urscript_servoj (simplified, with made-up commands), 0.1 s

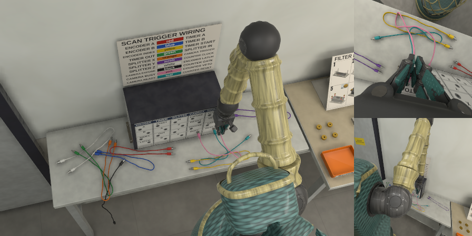R joints 142 13 -18 135 19 -4 -15, 485 -389 160, 3 -1 -100, 44 90 0, 5. Torso joints 788. Base. Camera 11 339 1729, 36 -34 -87, -65 -76 3
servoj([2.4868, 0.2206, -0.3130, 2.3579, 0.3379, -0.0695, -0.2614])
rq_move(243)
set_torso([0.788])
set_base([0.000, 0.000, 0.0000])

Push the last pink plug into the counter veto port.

servoj([2.4832, 0.2246, -0.3128, 2.3430, 0.3360, -0.0616, -0.2632])
rq_move(255)
set_base([0.000, 0.000, 0.0007])
